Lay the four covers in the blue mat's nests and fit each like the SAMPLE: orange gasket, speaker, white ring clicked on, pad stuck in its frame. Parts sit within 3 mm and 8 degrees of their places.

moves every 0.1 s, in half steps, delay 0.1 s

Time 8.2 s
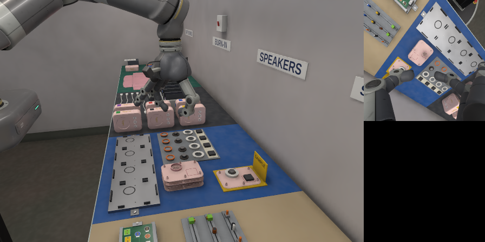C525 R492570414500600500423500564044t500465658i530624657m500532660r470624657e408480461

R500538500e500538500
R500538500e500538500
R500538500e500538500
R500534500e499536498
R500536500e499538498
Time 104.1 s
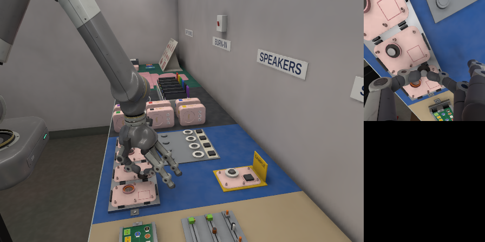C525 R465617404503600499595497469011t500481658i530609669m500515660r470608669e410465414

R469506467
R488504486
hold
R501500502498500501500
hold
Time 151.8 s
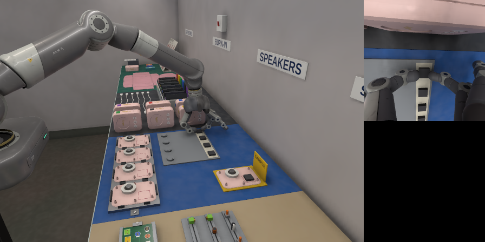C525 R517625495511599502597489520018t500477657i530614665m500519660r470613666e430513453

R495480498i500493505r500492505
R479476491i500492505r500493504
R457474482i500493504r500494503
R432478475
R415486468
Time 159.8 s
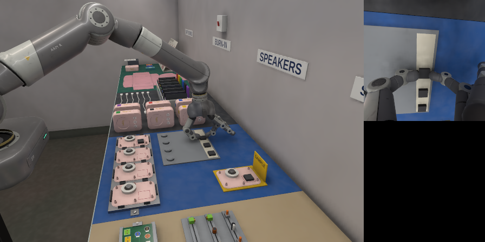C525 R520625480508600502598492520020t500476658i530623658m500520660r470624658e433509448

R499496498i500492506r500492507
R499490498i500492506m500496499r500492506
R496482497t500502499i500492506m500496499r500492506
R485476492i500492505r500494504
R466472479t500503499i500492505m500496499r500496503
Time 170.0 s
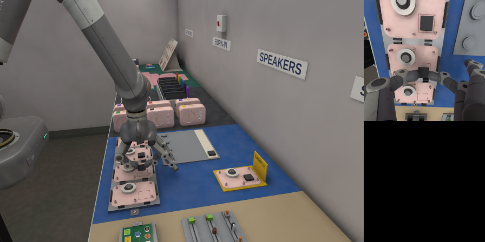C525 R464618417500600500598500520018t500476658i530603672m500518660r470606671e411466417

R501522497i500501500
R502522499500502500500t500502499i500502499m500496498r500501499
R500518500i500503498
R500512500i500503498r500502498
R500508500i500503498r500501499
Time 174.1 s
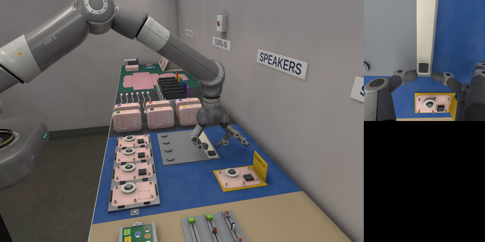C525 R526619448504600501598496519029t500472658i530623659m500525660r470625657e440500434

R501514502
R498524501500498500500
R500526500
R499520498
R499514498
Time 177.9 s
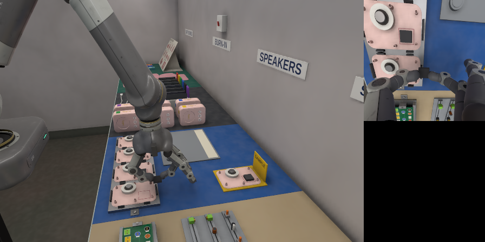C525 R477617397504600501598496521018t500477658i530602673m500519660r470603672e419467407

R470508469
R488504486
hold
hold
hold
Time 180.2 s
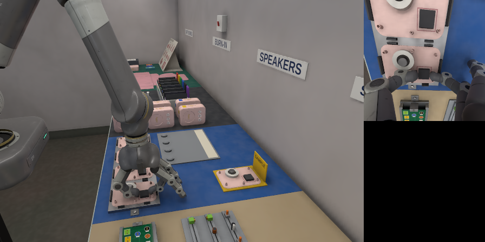C525 R470624390503600500598497521025t500474657i530608669m500522659r470608668e423468404

R500500500i500508495m500502501r500508495
Rt500500501i500510494r500510493
R500498500i500510493m500501501r500510492
R500484500i500508494r500508494
R500464500i500505496r500506496
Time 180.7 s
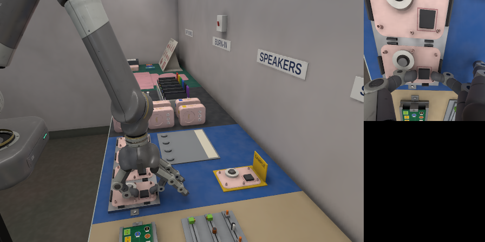C525 R470623390503600500598497521030t500472658i530621661m500525660r470620661e421467404

R498440501i500502498r500503498
R499422498i500502498r500501499
R497408499i500502498
R496400500i500503497
R487400498499500503500r500503497
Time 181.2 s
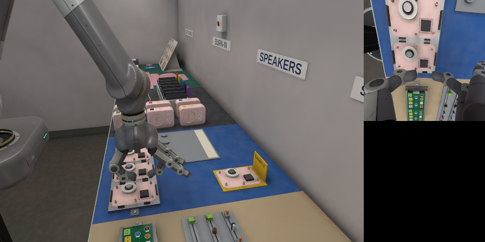C525 R470606390503600501598497521030t500472658i530622660m500525660r470623659e407460401

R477406494498500505500i500504496
R471424493498502505500
R471446493498502505500
R482474496
R494492501
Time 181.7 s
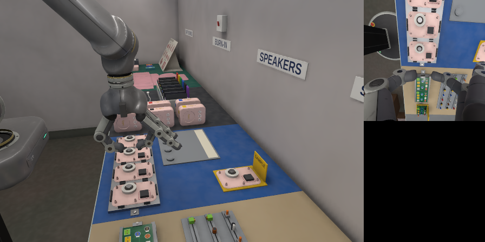C525 R463583389501600500598499520030t500472658i530622659m500525660r470622659e385453385

R499500503
hold
hold
hold
hold
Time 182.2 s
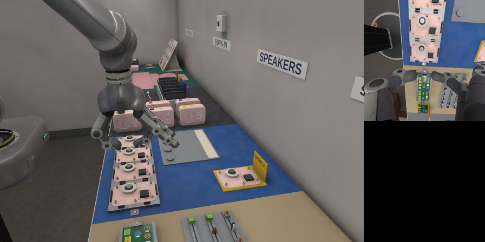C525 R462583389500600500598500520030t500472658i530622659m500525660r470622659e385453385

hold
hold
hold
hold
hold
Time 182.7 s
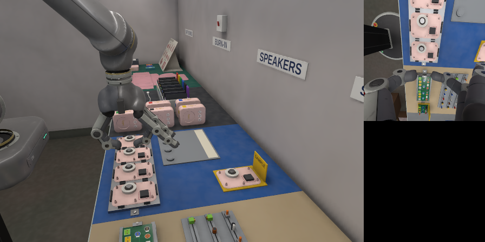C525 R462583389500600500598500520030t500472658i530622659m500525660r470622659e385453385

done
